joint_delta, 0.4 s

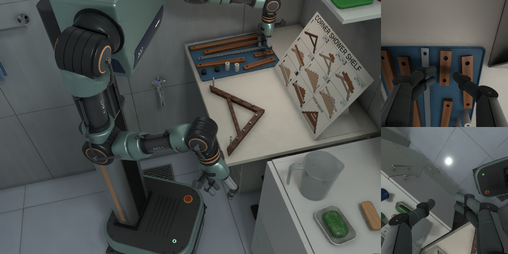R joints -10 2 127 -1 -103 -161, 398 -252 165, 24 -5 -97, -92 32 -25, 36, tips 0 -27 145, 12 26 147, -12 26 147. L joints 7 45 61 44 -78 98, 403 598 48, -2 3 -100, 47 -88 -3, 30, tips 0 24 145, 12 -23 146, -12 -23 146. Torso joints 905. Base. Camera 507 -802 1098, -21 62 -75, 96 27 -5

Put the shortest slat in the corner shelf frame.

R500499500499500500501t500500500i500500500m500500500 L513493472490513483501t500501501i500499501m500499501 B500500500
